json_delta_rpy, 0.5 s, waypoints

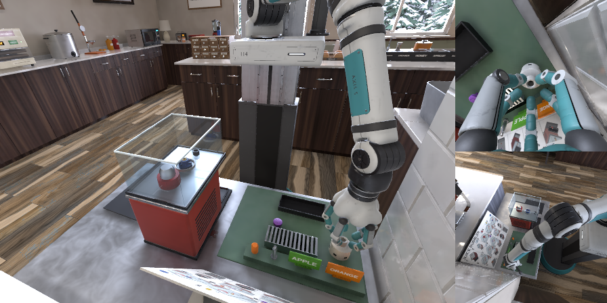R 537 340 80, -1 0 -100, 100 0 -1, 36, tips 0 -26 147, 24 -8 146, 15 21 146, -15 21 147, -24 -8 146. Base. Camera 976 197 576, -79 -32 -53, -35 93 -4

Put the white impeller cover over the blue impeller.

{"arm": {"position": {"x": -1.3, "y": -0.1, "z": -21.5}, "rotation": {"roll": 0.0, "pitch": -0.4, "yaw": 0.0}, "grip": 0.15, "thumb": {"thumb_x": 0.0, "thumb_y": 6.6, "thumb_z": -1.0}, "index": {"index_x": -6.9, "index_y": 2.6, "index_z": -1.1}, "middle": {"middle_x": -4.4, "middle_y": -6.4, "middle_z": -1.1}, "ring": {"ring_x": 4.5, "ring_y": -5.8, "ring_z": -1.7}, "little": {"little_x": 6.8, "little_y": 1.6, "little_z": -1.5}}, "base": {"forward": 0.0, "left": -0.2, "turn_left": 0.0}}
